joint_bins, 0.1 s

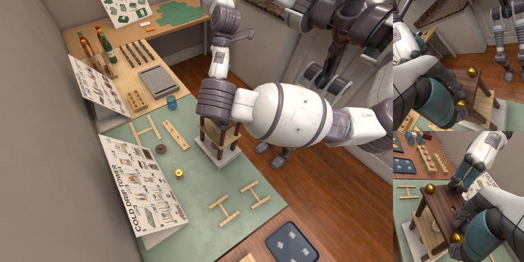R joints 145 50 -117 118 85 -48 35, 672 -107 329, 0 -1 -100, 80 60 -1, 32, tips 22 31 153, 34 84 155, 9 84 155. L joints 112 22 -75 66 120 -103 -88, 760 28 330, 0 -1 -100, 76 65 0, 12, tips 25 -42 153, 34 -78 155, 8 -71 153. Torso joints 469. Base. Camera 1063 317 861, -31 -49 -82, -81 58 -4

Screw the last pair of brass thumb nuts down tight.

115 130 141 121 147 124 87 40 128 131 127 128 126 127 128 125 128 128 128 128 127 128 128 128 0 127 129 128 128 128 128 128 128 128 129 128 128 128
